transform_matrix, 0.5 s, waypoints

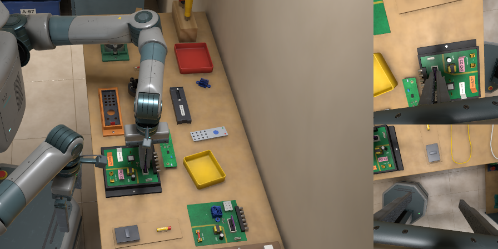R 392 -343 951, 0 0 -100, 0 -100 0, 128. L 554 -74 833, 1 0 -100, -96 -29 -1, 6. Camera 670 -1150 2207, 0 68 -73, 99 11 10
right matrix: 1.000 0.001 0.000 0.392 0.001 -1.000 0.001 -0.343 0.000 -0.001 -1.000 0.951; gripper: 0.128
left matrix: 0.287 -0.958 0.007 0.554 -0.958 -0.287 -0.004 -0.074 0.006 -0.006 -1.000 0.833; gripper: 0.006

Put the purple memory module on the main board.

right matrix: 1.000 0.001 -0.001 0.394 0.001 -1.000 0.000 -0.344 -0.001 0.000 -1.000 0.950
left matrix: 0.286 -0.958 -0.004 0.554 -0.958 -0.286 -0.002 -0.074 0.001 0.004 -1.000 0.832; gripper: 0.000
